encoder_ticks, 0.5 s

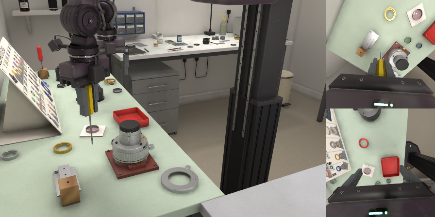R joints 90 49 -119 115 -63 -12 64, 380 -202 174, 0 0 -100, -100 0 0, 110. L joints 99 20 -128 87 -55 10 -80, 511 118 189, 1 -1 -100, -85 -53 0, 20. Torso joints 916. Base. Camera 611 774 471, -38 -84 -40, -91 41 1
3077,2601,690,3361,1329,1911,2775,110,3177,2277,587,3039,1427,2158,1133,20,916,0,0,2048

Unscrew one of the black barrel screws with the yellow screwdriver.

3074,2599,688,3357,1333,1909,2773,110,3208,2284,571,3186,1445,2108,696,0,918,0,0,2048
